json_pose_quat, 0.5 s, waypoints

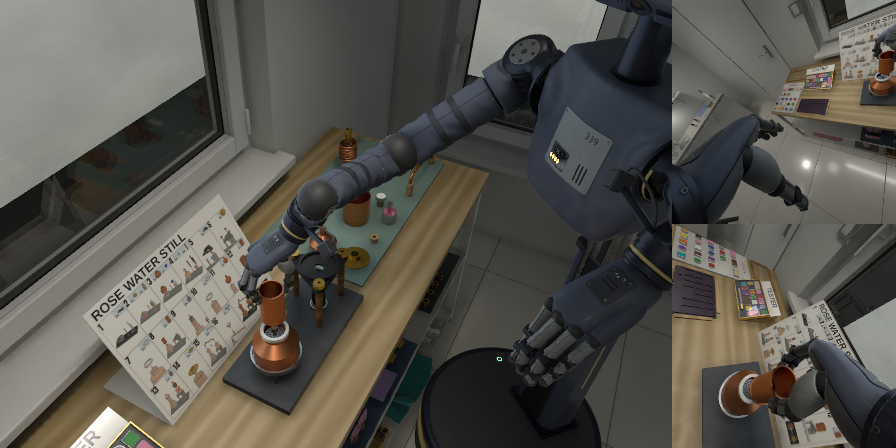R 677 -86 243, 0 -1 -100, 100 4 0, 44, tips 15 16 124, 24 74 126, 6 75 125, -10 42 56, -22 42 50. L 411 351 520, 0 0 -100, -100 0 0, 96, tips 15 12 123, 21 -106 124, 4 -106 125, -13 -107 122, -28 -104 102. Base. Camera 811 645 1077, -26 -70 -66, -94 33 2
{"right": {"position": [0.677, -0.086, 0.243], "rotation": [0.002, 0.693, 0.721, -0.003], "gripper": 0.044, "thumb": [0.015, 0.016, 0.124], "index": [0.024, 0.074, 0.126], "middle": [0.006, 0.075, 0.125], "ring": [-0.010, 0.042, 0.056], "little": [-0.022, 0.042, 0.050]}, "left": {"position": [0.411, 0.351, 0.520], "rotation": [0.002, 0.708, -0.706, 0.000], "gripper": 0.096, "thumb": [0.015, 0.012, 0.123], "index": [0.021, -0.106, 0.124], "middle": [0.004, -0.106, 0.125], "ring": [-0.013, -0.107, 0.122], "little": [-0.028, -0.104, 0.102]}, "base": [0.000, 0.000, 0.000]}

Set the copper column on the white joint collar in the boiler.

{"right": {"position": [0.679, -0.076, 0.240], "rotation": [0.002, 0.693, 0.721, 0.000], "gripper": 0.029, "thumb": [0.017, 0.046, 0.117], "index": [0.022, 0.059, 0.122], "middle": [0.006, 0.060, 0.121], "ring": [-0.011, 0.042, 0.057], "little": [-0.021, 0.041, 0.051]}, "left": {"position": [0.410, 0.351, 0.521]}}
